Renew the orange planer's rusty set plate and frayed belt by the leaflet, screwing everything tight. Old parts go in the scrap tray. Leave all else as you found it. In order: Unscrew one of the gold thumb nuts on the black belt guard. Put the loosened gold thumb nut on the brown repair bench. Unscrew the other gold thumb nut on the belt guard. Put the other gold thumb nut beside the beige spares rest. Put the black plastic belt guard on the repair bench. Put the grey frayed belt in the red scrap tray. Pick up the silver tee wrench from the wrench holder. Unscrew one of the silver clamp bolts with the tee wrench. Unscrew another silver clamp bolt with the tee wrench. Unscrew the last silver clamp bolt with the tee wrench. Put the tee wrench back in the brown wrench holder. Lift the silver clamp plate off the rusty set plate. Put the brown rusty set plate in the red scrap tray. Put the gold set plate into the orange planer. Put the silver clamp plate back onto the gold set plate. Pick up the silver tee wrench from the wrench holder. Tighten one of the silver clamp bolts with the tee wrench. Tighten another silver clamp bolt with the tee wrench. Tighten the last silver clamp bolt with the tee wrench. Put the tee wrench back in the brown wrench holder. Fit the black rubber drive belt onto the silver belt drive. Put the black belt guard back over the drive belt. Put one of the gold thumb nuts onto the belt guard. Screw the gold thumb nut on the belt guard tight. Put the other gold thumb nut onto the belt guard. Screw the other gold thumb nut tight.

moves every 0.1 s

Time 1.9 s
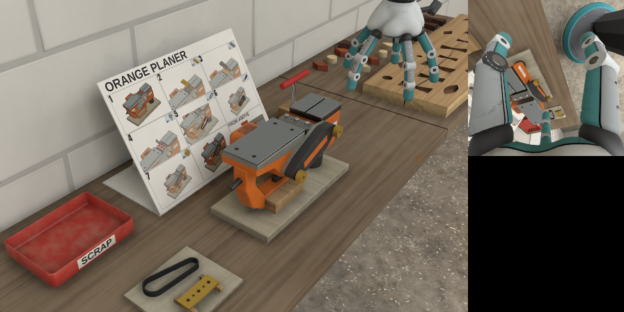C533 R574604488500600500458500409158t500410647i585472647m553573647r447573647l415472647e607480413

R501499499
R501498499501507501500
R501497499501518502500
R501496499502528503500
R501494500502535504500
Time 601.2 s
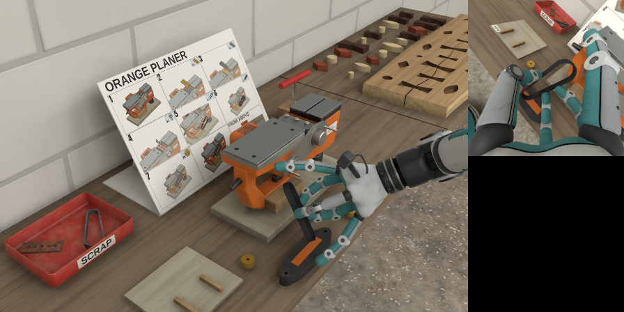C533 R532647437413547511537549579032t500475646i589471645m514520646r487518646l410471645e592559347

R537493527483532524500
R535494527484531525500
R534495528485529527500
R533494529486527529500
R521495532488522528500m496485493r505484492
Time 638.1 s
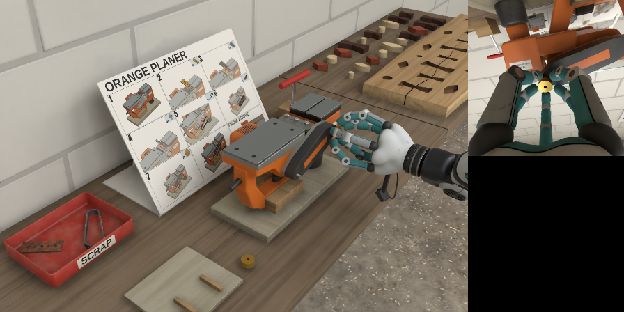C533 R554636484423500564473410467031t500477647i522493646m514519646r487519647l477493646e598572364

R500499499502500498500
hold
Rt500501500r500499500
R501498498500500501500t500504500i496501500m498497500r502496500l503501500
R501498498499500501500t500505500r503496500l504501500
R500499499498500502500t500505500i495501500m498497500r503496500l504501500
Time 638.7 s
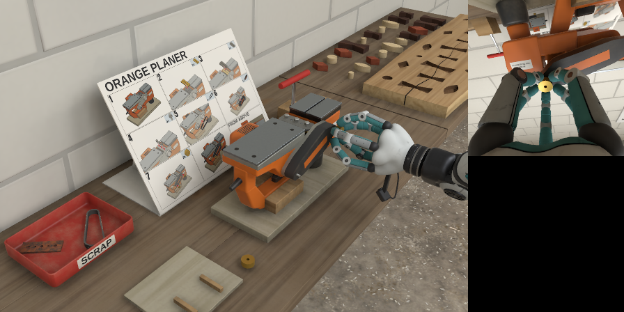C533 R555636484423500564472410466025t500480647i520494647m512517646r488516647l480494646e598572364

R500499499498500502500t500501500i495501500m497497500l505501500
R500499499489500510500t500500499i495502500m497497500r500499499l505501500
R500498499475500521500t500502500i499500500m500499500r502497499l501500500
R499498499466500528500t500508496i492503495m496495496r506491495l507502495
R499498499462500532500t500512494i486505491m492489492r510486491l514504491
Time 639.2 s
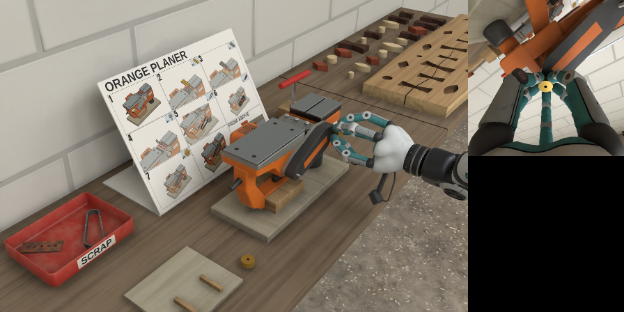C533 R554636484423500564503400504022t500481647i517494647m511514646r489516647l482494646e598572364

R500499499461500533500t500515492i482507489m489486490r511483489l518505489
R500499498460500534500t500514493i483506490r511483489
R500499498460500534500t500513493
R500499498459500534500m489487491
R500499498459500534500r510482489
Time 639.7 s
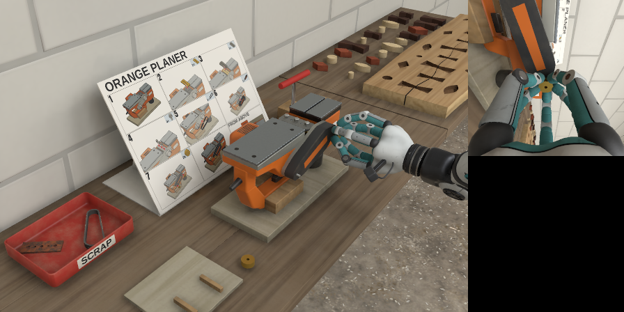C533 R554636484423500564555448566020t500482646i516495646m511514646r490516647l482495646e598572364

R500499498459500534500
R500499498460500534500
R500499498460500534500
R500499498460500534500
R500499498460500534500
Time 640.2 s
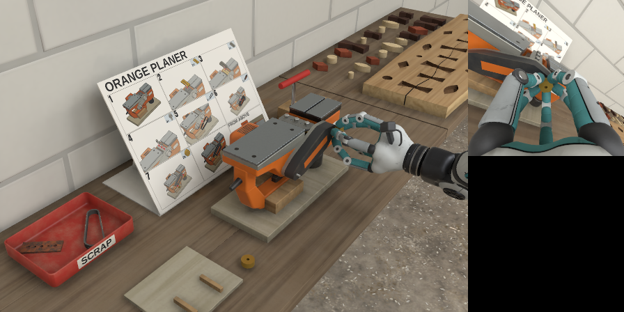C533 R554636484423500564558542570020t500482646i517495646m511514646r490516647l483495646e598572364

R500499498459500535500m488487490l517503491
R500499498459500535500
R500499498460500534500
R500499498460500534500
R500499498459500535500
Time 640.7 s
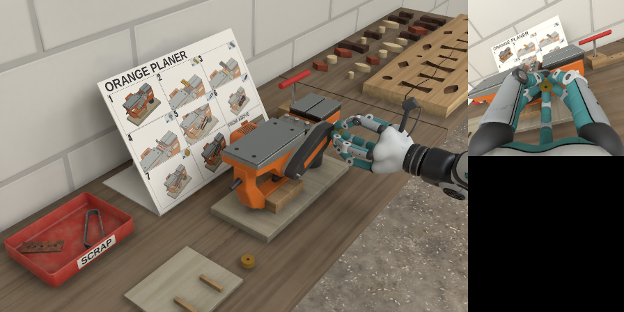C533 R554636484423500564516597519020t500482646i517495646m511514646r490515647l483494646e598572364

R500499498459500535500
R500499498460500534500
R500498498460500534500
R500498498460500534500i482505489l516506491
R500498498460500533500
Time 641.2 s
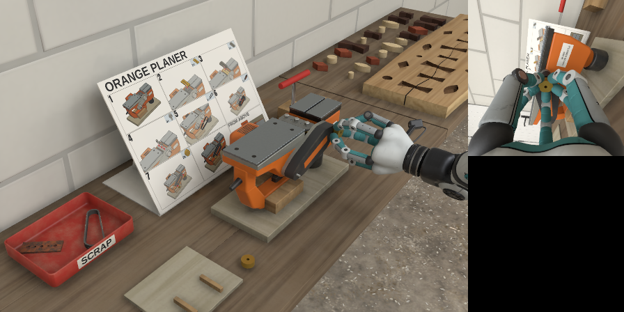C533 R554636484423500564453568443020t500482646i517495646m510514646r489515647l483494646e598573364

R500498498460500534500
R500498498459500535500
R500498498459500535500
R500498498460500534500
R500498498462500532500
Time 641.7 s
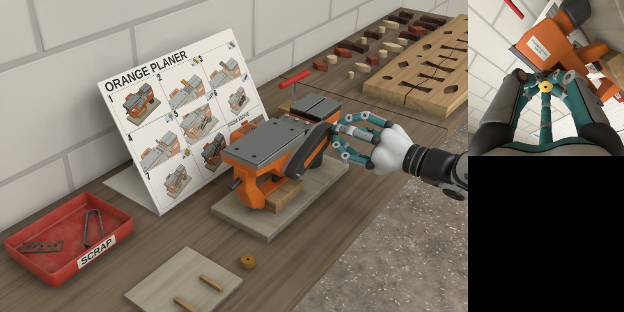C533 R554636484423500564437486424020t500482646i517495646m510514646r489515647l483494646e598573364

R500498498464500530500
R500498498475500521500i482504489m490487491
hold
R500498498498500502500
Rt500512494i483504490m490489492r510484490l515506491
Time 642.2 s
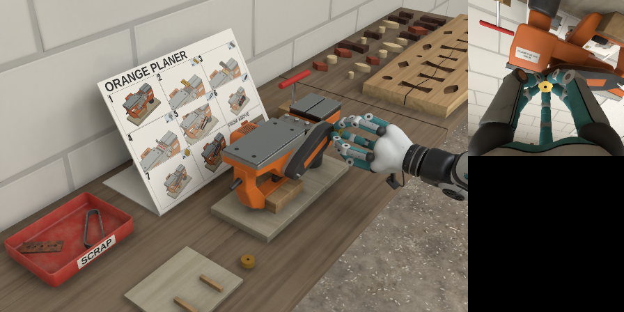C533 R554636484423500564448442437020t500481647i516494646m510514646r489515647l482494646e598572364

Rt500511495i486503492m492490494r509486492l513505493
Rt500505498i493502497m496496497r504494497l506502497
R500498499502500499500t500500499i500501500m500500499r500500499l501500500
R500498499502500498500i501500500m500501500r500501500l499500500
R500498499502500498500t500500499m500501500r500501500
R500498498507500494500t500499500i500500499r499500500l499500499
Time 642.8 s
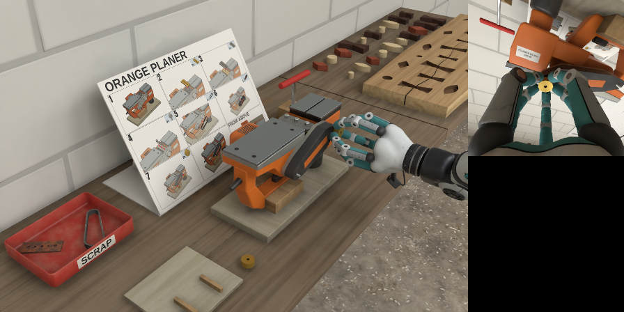C533 R554636484423500564446445436024t500480647i519494647m511515646r489516647l481493647e598572364

R500499498514500489500t500498500i501499500m501501500r499501500l498500500
R500499499523500481500t500497500i502499500m502502500r498502500l497499500
R500499499531500474500i502499500
R500498499536500470500t500499500m501501500r499502500
R501499498538500468500i502499500m501501500
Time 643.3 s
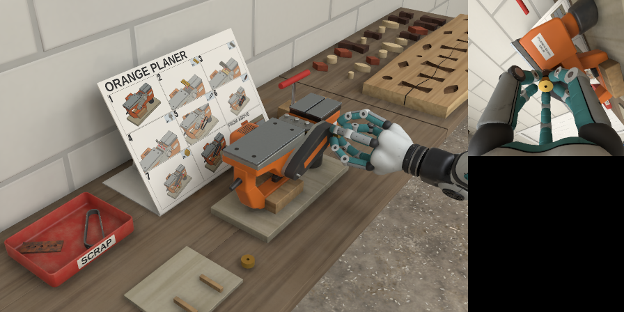C533 R554636484423500564436501423029t500476647i521493647m513517646r487518647l478492647e598572364

R501499498539500467500
R500499499540500466500i501500500m501502501
R500498499540500466500
R500499499540500467500
R500498498540500467500
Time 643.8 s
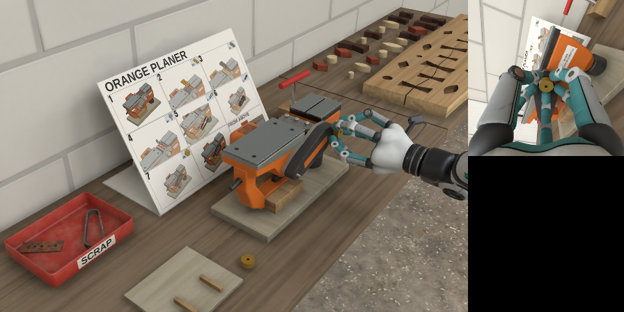C533 R554636484423500564469587462031t500476647i522493647m514519647r487519647l478492647e598572364

R500499498540500466500
R500498499540500466500
R501499499540500467500
R501499499540500467500
R500499498540500467500
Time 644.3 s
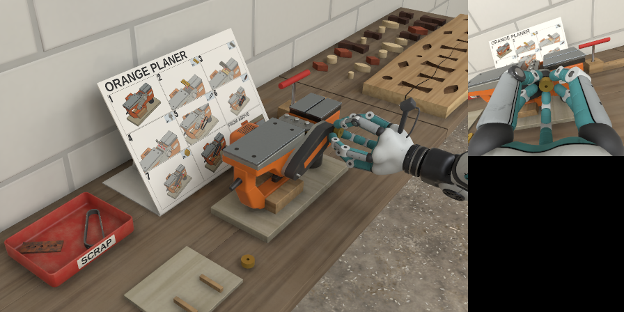C533 R554636484423500564528590534031t500476647i522493647m514519647r487519647l478492647e598572364

R500498498540500466500
R500498499540500466500
R500498499540500466500
R500499499540499467500
R500499498540499467500
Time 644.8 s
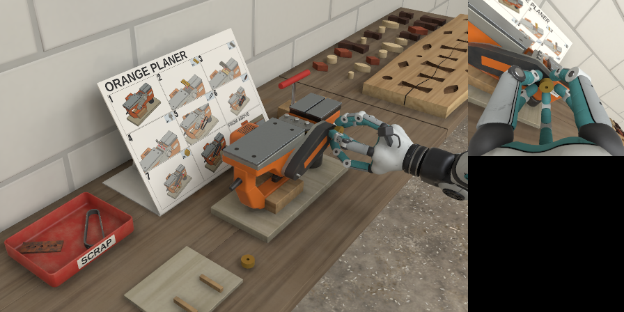C533 R554636484423500564563515576031t500476647i522493647m514519647r487519647l478492647e598572364

R501499499540500467500
R500498499540501466500
R500498499540500466500
R500498498540500467500
R501499498540500467500
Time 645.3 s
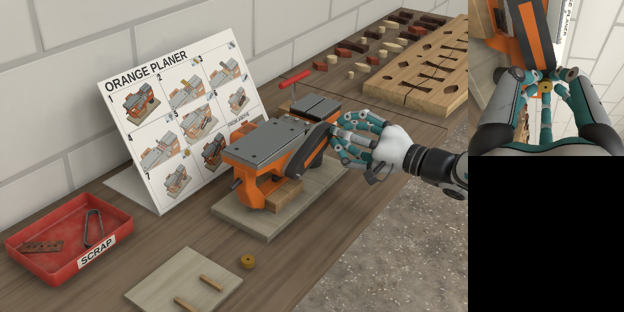C533 R554636484423500564544428553031t500476647i522493647m514519647r487519647l478492647e598572364

R500499498540500466500
R500498499540500466500
R500498499540500467500
R500499499539500467500
R501499499538500468500
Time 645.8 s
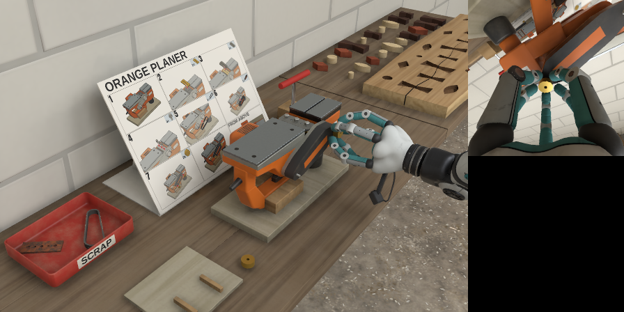C533 R554636484423500564487402485031t500476647i522493647m514519647r487519647l478492647e598573364

R500498498530500475500
R500499498516500487500
hold
hold
hold
R500498499499500501500t500503500i497501500m498497500r502496500l503501500
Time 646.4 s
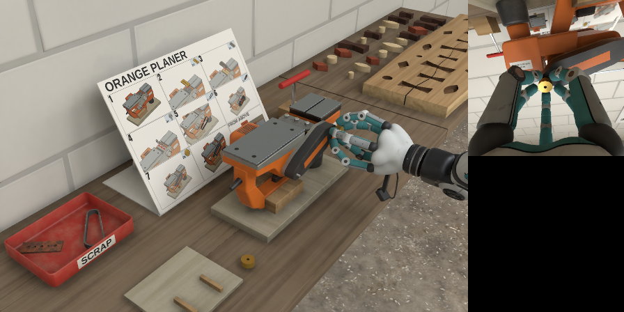C533 R554636484423500564471411465031t500477647i522493647m514519647r487519647l478492647e598573364

Rt500505500i495502500m497496500r503495500l505502500
R500498499498500501500t500505500i495502500m497495500r504495500
R501499498496500504500t500505500i494502500m497495500r504495499l505502500
R500499498485500513500t500500499i499500500m496495500r501499499l500500499
R500499499472500524500t500505498i494502497m496496497r504493496l506502497
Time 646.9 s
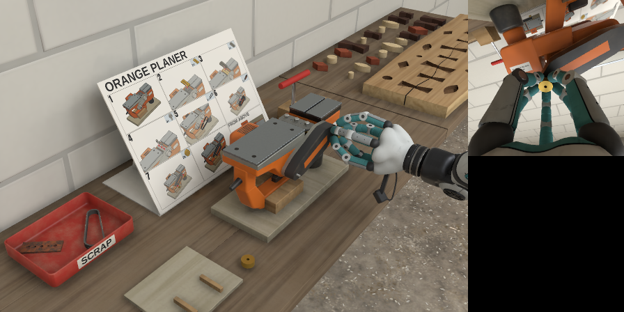C533 R554636484423500564484403481023t500480647i518494648m511514648r489516648l481494647e598573364

R500498499464500530500t500509495i488504493m492490493r508487492l513504493
R500499499461500532500t500514492i482506489m489486488r512482488l519505489
R500499498460500533500t500514492m488486488r512482487l519505489
R501499498460500534500t500513493l519504489
R501499498460500534500i484506490m488487490r511482488
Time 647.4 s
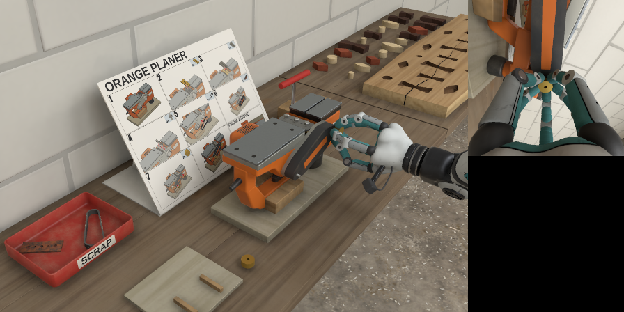C533 R554636484423500564541423549020t500482646i516494646m511513646r490515647l482495646e598572364

R501499498459500534500
R501499498459500535500i484507490l519503490
R500499498460500534500
R500499498460500534500
R500499497460500534500
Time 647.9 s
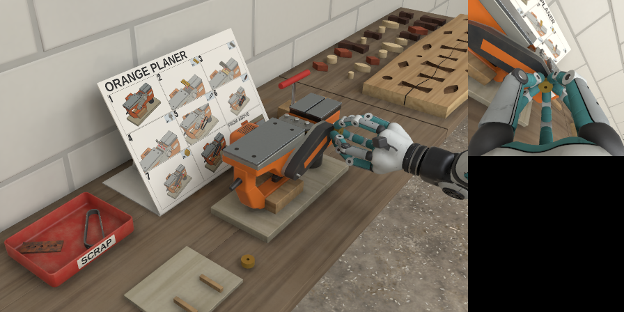C533 R554636485423500564564510576020t500482646i516495646m511513646r490515647l482495646e598572364

R500499497460500534500m487487489r510481488
R500499497460500534500
R500499497459500535500
R500499497459500535500
R500499497460499534500
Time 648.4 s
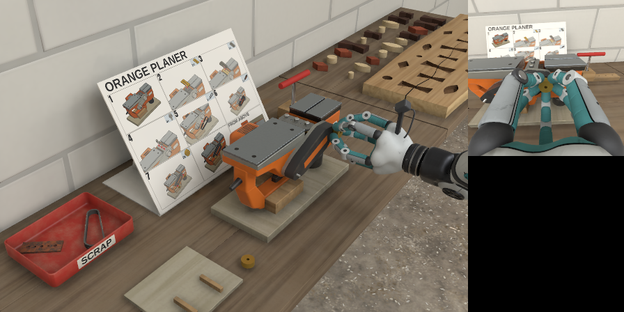C533 R554636485423500564530588536020t500482646i517496646m511514647r489515647l483494646e598572364

R500499497460499534500
R500499497459500535500
R500498497459500535500
R500498497460500534500i482505489m486487489r512483488
R500498497460500533500
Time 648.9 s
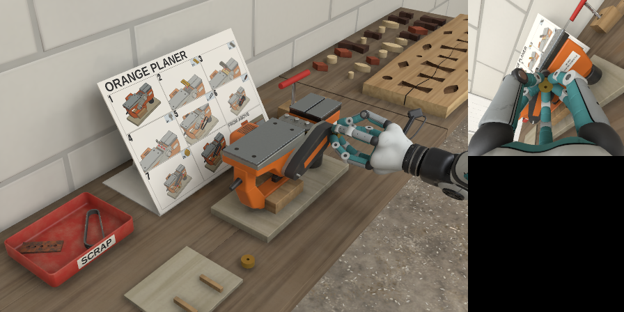C533 R554636485423500564470588463020t500481646i517496646m510514646r489515647l483494646e598573364

R500498497460500533500
R500498497460500534500
R500498498460500535500
R500498498459500535500
R500498498459500534500
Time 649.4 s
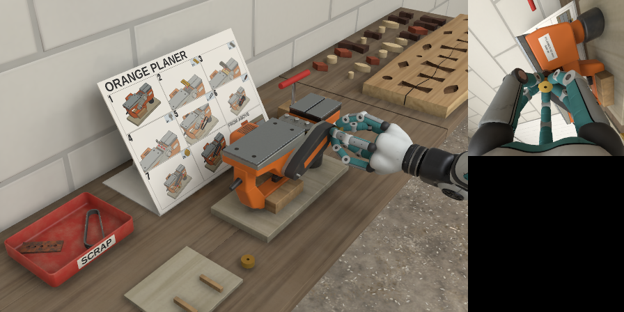C533 R554636485423500564436509423020t500481646i517496646m509514646r489515647l483493646e598573364

R500498498460500533500i482504489m488486489l517506489
R501498498462500532500
R501498498467500529500
R501498498480500518500
hold
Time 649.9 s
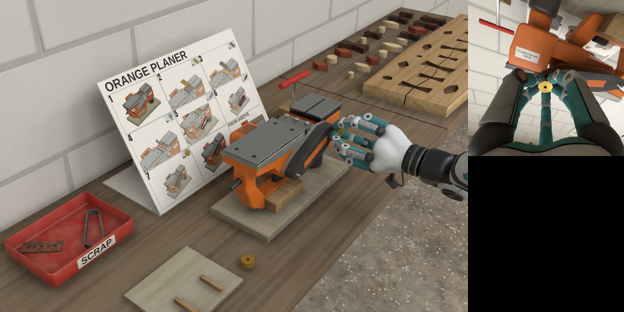C533 R554636484423500564448442437020t500481646i516495646m510514646r489515647l482494646e598573364

hold
R501498498500500500500
hold
Ri483503490m489486490l518506490
Rt500510495i487503493m492490493r509487492l514505493
R501498498501500499500t500503499i495501498m497496498r503495498l505502498
R501498498502500498500t500499500i501500500m500501500r500501500l500500499
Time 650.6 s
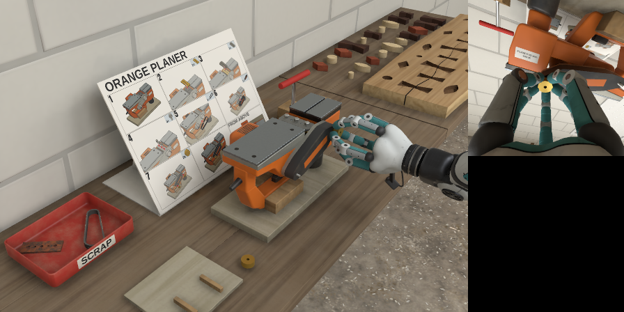C533 R554636484423500564448442437021t500481647i517495646m510514646r489515647l482493647e598572364

R501498498503500498500l500500499
R501498499504500497500t500500499i500500499m500501499r500501499l499500499
R500499499509500493500t500500499i500500499m500501499r500501499
R500499499516500487500t500497499i502499499m501502499r498502499l497499500
R500499498525500479500i502499499m502502500r498502500
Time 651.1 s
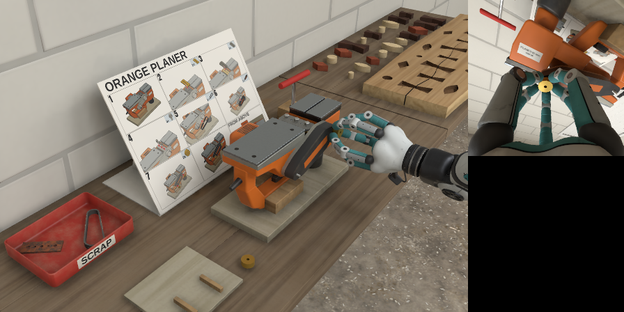C533 R554636484423500564442458430025t500479646i519495646m511516646r488517647l480493646e598573364

R500498498532500472500t500498500i502498499
R500498499537500468500i502499500r498502500
R500498499539500467500m501501500
R500499499540500467500i501500501r499501500l500501500
R500499498540500467500
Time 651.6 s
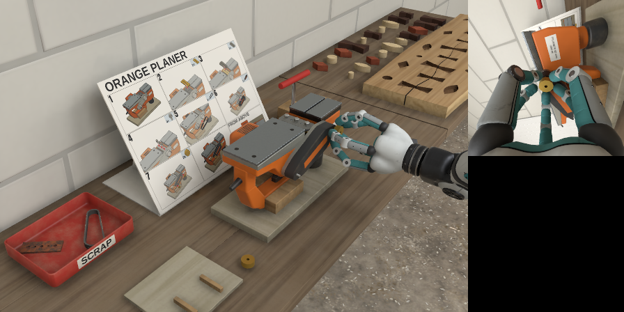C533 R554636484423500564442543430031t500476646i522493646m513518646r486519647l478492646e598572364

R501499498540500467500
R501498499540500467500
R500498499540500466500m501501501
R500499499540500466500
R500499498540500467500
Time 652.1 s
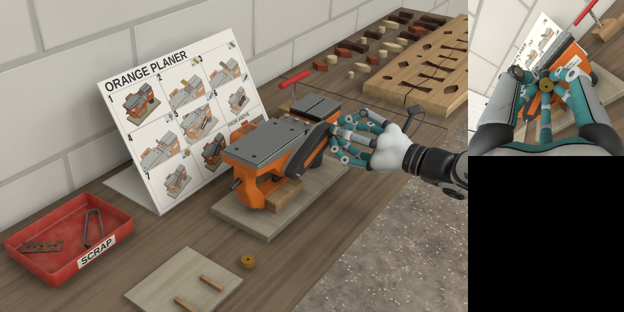C533 R554636484423500564490599487031t500476646i522493646m514519647r486519647l478493646e598572364

R500499498540500467500
R500498499540500466500
R500498499540500466500i500499500
R500498499540500467500
R500499498540500467500
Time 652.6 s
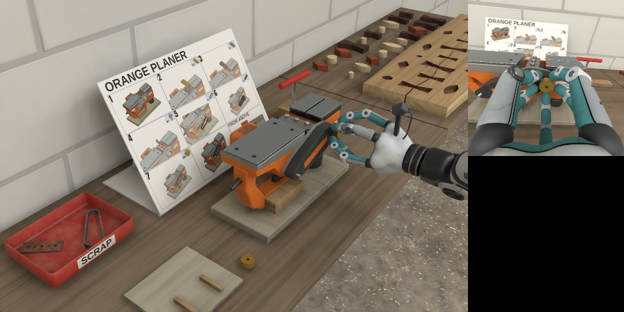C533 R554636484423500564546570555032t500476646i522493646m514519647r486519647l478493646e598572364

R501499498540500466500
R501498499540500466500
R500498499540500467500
R500499499540499467500
R500499498540500466500
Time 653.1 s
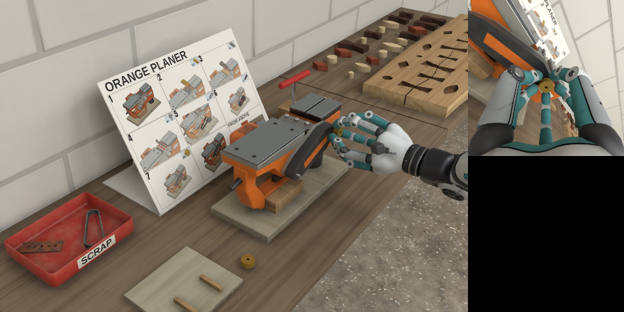C533 R554636484423500564563481576032t500476646i522492646m514519647r486519647l478493646e598573364

R501498499540500466500
R500498498540500467500
R500499499540500467500
R500499499540500466500
R500499499540500466500
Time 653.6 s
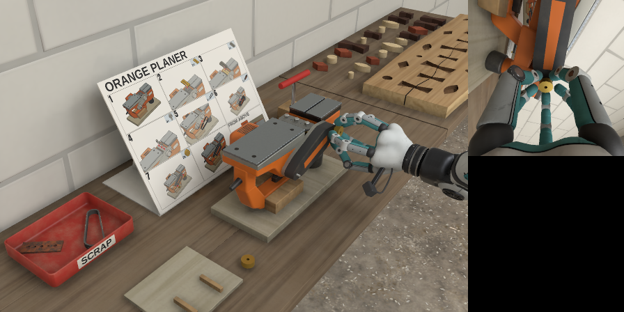C533 R554636484423500564525408531032t500476646i522492646m514519647r486519647l478493646e598573364

R500498498540500467500
R500498498539500468500
R500498499537500469500
R501499499526501478500
R501499498512501490500
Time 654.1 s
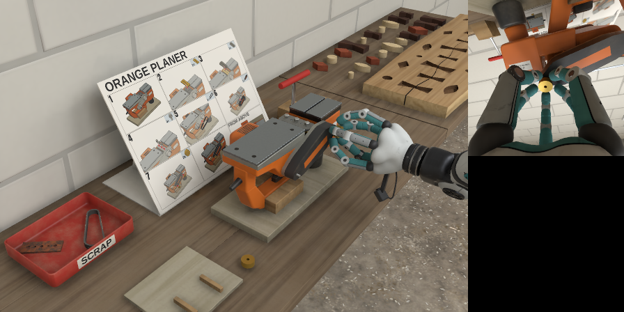C533 R554636484423500564473409467032t500476646i522492646m514519647r486519647l478493646e598573364

hold
hold
R500498499499500501500i500501500m499499500r501499500
R500498499498500502500t500503500i496502500m497496500r503496500l503501500
R500499499498500502500t500504500m497495500l504501500
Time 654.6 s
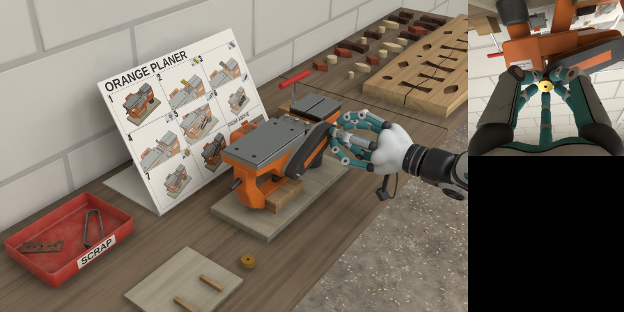C533 R554636484423500564471410466031t500477646i522493646m514519647r486519647l478493646e598572364

R500499499496500503500t500504500i495501500m497495499r503495499l504501500
R500499499485499513500t500504500i495501500m496495499r504495499l504501500
R500498498472500524500t500499500i495502500m499499499r501499499l501500500
R500499499464500530500t500504498i494503497m495495497r504494497l506502497
R500499499461500532500t500509495i488505492m491489492r508488492l513504492
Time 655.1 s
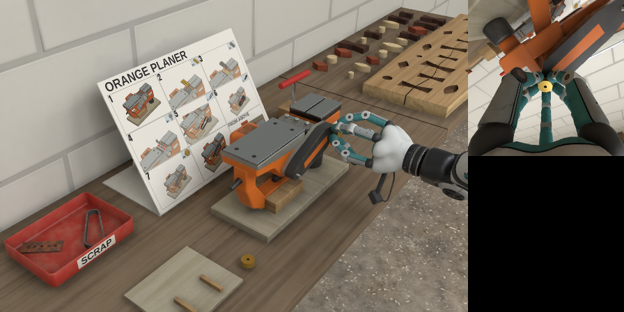C533 R554636484423500564501400502023t500480647i517494648m511514647r489516647l481494647e598572364

R500499499461500534500t500513493i484506489m488485489r511483489l519505489
R500499499460500534500
R501499498460500534500m488487490l518503490
R501499498459500534500i485506490
R501499498459500535500m487487490
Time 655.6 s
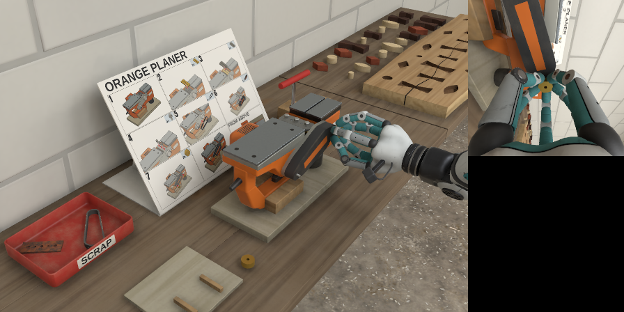C533 R554636485423500564550437560020t500482645i516494646m511513646r489515646l482495646e598572364

R501499498460500534500r510484489
R500499498460499534500
R500499498460499534500
R500500497460500534500
R500499497460500534500
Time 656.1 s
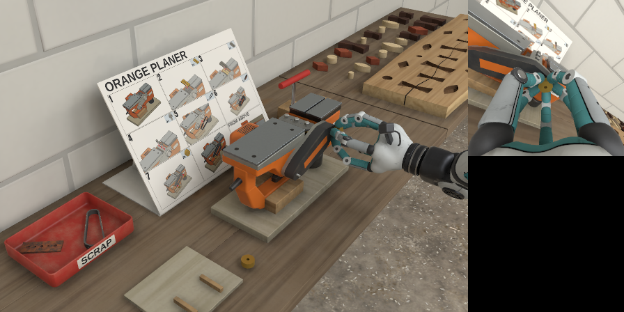C533 R554636485423500564559538571020t500482645i516494646m511513646r490515646l482495646e598573364

R500499497459500535500
R500499497459500535500
R500499497460500534500i485507490m486487489l518502490
R500499497460499534500
R500499497459499535500
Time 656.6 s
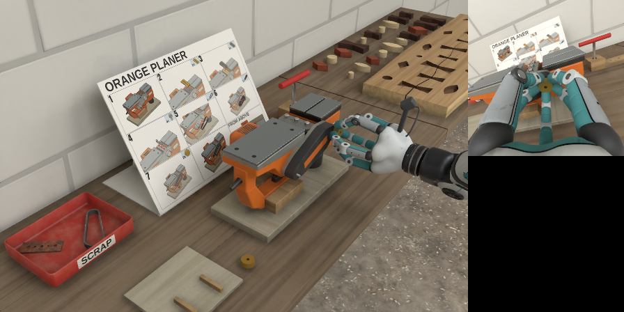C533 R554636485423500564512598515020t500482645i517495646m511513646r490515646l482495646e598573364

R500498497459500535500
R500498497460500534500
R500498497460500533500
R500498497460500533500
R500498497460500534500m486488490r509484490
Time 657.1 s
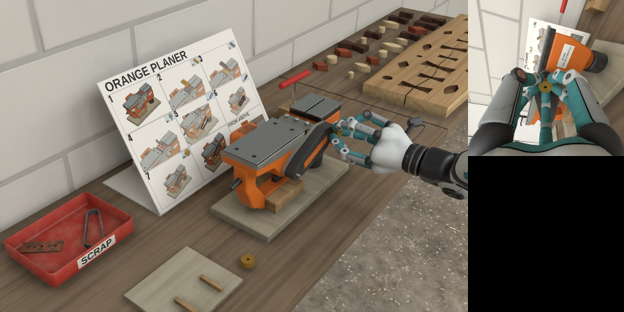C533 R554636485423501564455571445020t500481646i517495646m511513646r489515646l482494646e598573364

R500498497460500535500
R500498497459500535500
R500497498459500534500
R501497498460500533500
R501497498463500532500
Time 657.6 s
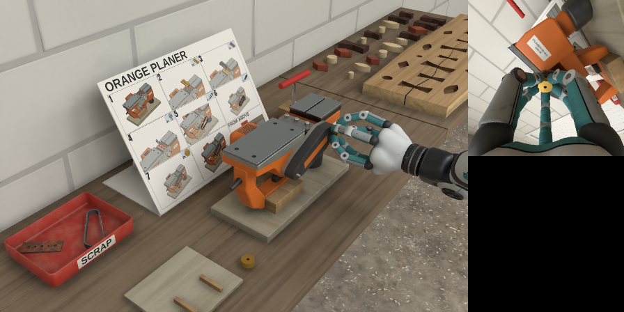C533 R554636485423501564437481425020t500481646i516495646m510513646r489514646l482494646e598572364

R501498498467500529500
R501498498479500518500
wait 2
Ri485506491r511486490l518504490
Rt500508496i489504494m490491493r508489493l514503493
R501498498501500499500t500503499i496501498m497497498r503496498l505501498
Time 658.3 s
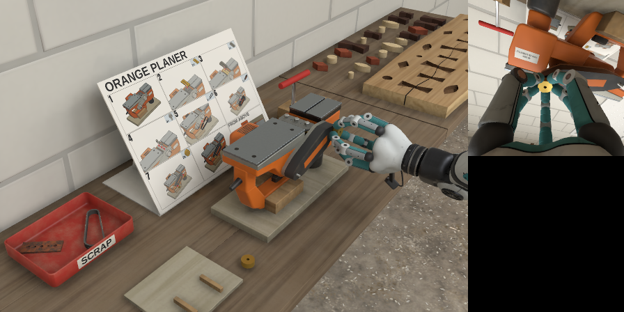C533 R554636484423500564448442437020t500481646i516495646m510514646r488514646l482494646e598573364

R501498498502500498500t500499500i501500500m500501500r499500500l499500500
R501498499503500498500
R501498499504500498500t500499499m500501499r500500499
R500498499509500493500i500500499m500500499r500501499l499500499
R500498499515500487500t500498499i501499499m501501499r499502499l498499499
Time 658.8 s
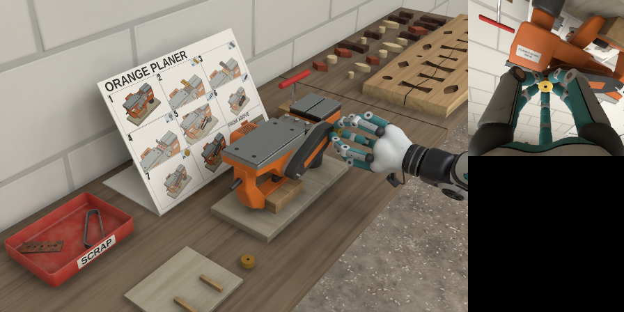C533 R554636484423500564445450433024t500479646i519495646m511516646r487515646l480493646e598573364

R500498498524500480500t500499500i501499499m501501500r499502500l498499500
R501499498531500474500r499501500l499500500
R500499499537500469500t500501500
R500499499540500467500i501499500
R500499499541500466500t500500501m501502500r500501500
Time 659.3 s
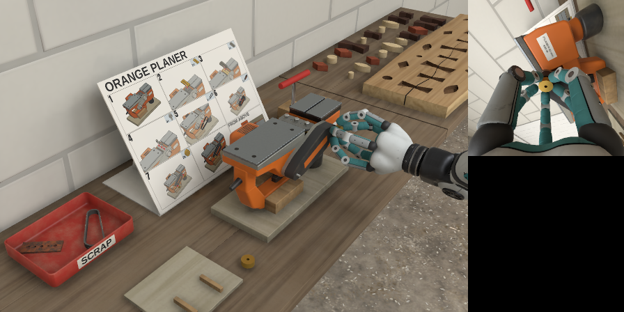C533 R554636484423500564438524425027t500478645i520494645m512516646r486517646l479493646e598573364

R500498498541500466500i501500501
R500498498541500466500i501500501l500500501
R500499498541500466500t500499500m501501501r500501501l499500501
R500499499541500465500i501500500
R500499499541500465500t500499500
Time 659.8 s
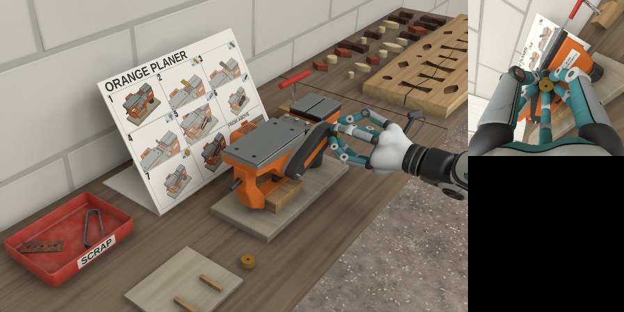C533 R554636484423500564473590467029t500478646i521493646m513518647r486518646l478493647e598573364

R500498499542500466500
R500498498541500466500
R501498499541500466500
R501498499541500466500
R500499499541500466500
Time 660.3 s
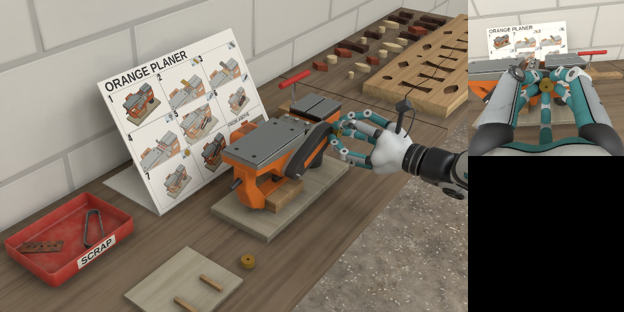C533 R554636485423500564538580546030t500477646i522493646m514519647r486519647l478493647e598573364

R500499498541500466500
R500499498541500466500
R500499499541500465500
R500498499541500465500
R500498499541500466500
